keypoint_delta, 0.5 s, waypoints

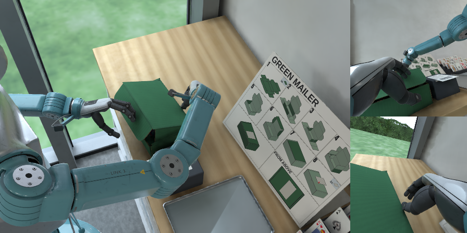R 24 1016 851, -39 91 15, 35 0 94, 17, tips 13 33 123, 21 64 125, 5 65 125. L -161 981 730, 74 55 -39, -67 67 -32, 59, tips 16 -9 124, 21 -84 125, 4 -83 125. Base. Camera 1908, 0 79 62, 100 1 0

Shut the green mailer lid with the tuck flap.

R485503492497499494502499508t503492502i500500500m499500500 L505492503497504498503498501t500500500i500500500m500496501 B500500500
